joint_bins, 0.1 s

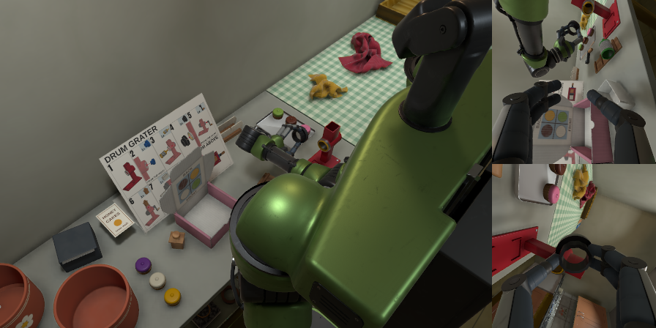R joints -1 13 73 -39 -107 76, 500 -413 156, -6 -98 -21, 43 -21 88, 39, tips 0 -28 144, 12 28 146, -12 28 146. L joints -45 -30 117 12 -47 1, 344 -68 169, 69 -70 -18, -29 -4 -96, 38, tips 0 28 146, 12 -27 146, -12 -27 147. Torso joints 716. Base. Camera -70 456 1232, 44 -46 -77, -72 -69 1

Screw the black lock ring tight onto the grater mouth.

127 124 124 119 125 124 49 128 128 128 128 128 128 128 128 128 128 128 128 128 128 128 77 128 128 128 128 128 128 128 128 128 128 128 128 128
